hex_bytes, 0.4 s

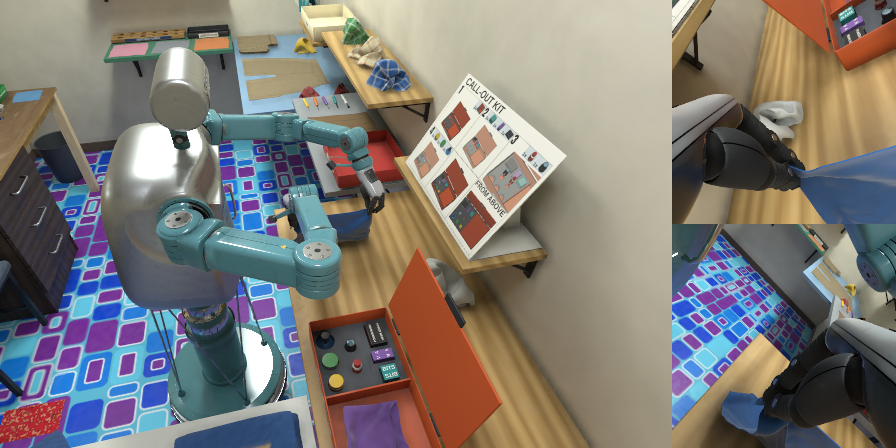R -129 833 943, -2 99 11, -28 -11 95, 0, tips 13 40 125, 21 46 124, 4 48 126. L 105 834 998, 0 100 1, -65 -1 76, 0, tips 12 -44 125, 22 -49 125, 2 -47 125. Base. Camera 1012, 0 66 75, 100 0 0

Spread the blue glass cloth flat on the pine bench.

81D60C96B7F0817809FFF8008008008008008008008008008D46649A480C7F17E3FFF800800800800800800800800800800800800
